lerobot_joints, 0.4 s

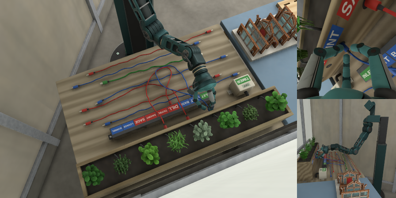R joints -44 30 85 -35 -35 -149, 600 403 129, 65 30 -70, -63 -29 -71, 21, tips 0 -17 152, 17 10 152, -17 10 153. Torso joints 586. Base. Camera 938 197 1057, -36 -6 -93, -6 100 -4
{"j1.pos": -43.8, "j2.pos": 29.6, "j3.pos": 85.5, "j4.pos": -34.6, "j5.pos": -34.7, "j6.pos": -148.9, "grip.pos": 14, "thumb_x.pos": 0.0, "thumb_y.pos": -16.5, "thumb_z.pos": 152.4, "index_x.pos": 17.4, "index_y.pos": 10.0, "index_z.pos": 152.2, "middle_x.pos": -16.9, "middle_y.pos": 9.8, "middle_z.pos": 152.8, "t1.pos": 586.0, "forward.pos": 0.0, "left.pos": 0.0, "turn_left.pos": 0.0}

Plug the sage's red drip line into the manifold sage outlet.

{"j1.pos": -44.7, "j2.pos": 24.0, "j3.pos": 102.2, "j4.pos": -36.8, "j5.pos": -47.4, "j6.pos": -150.9, "grip.pos": 13, "thumb_x.pos": 0.0, "thumb_y.pos": -17.6, "thumb_z.pos": 152.4, "index_x.pos": 15.5, "index_y.pos": 8.9, "index_z.pos": 152.9, "middle_x.pos": -14.9, "middle_y.pos": 8.8, "middle_z.pos": 152.8, "t1.pos": 586.0, "forward.pos": 0.0, "left.pos": 0.0, "turn_left.pos": 0.0}
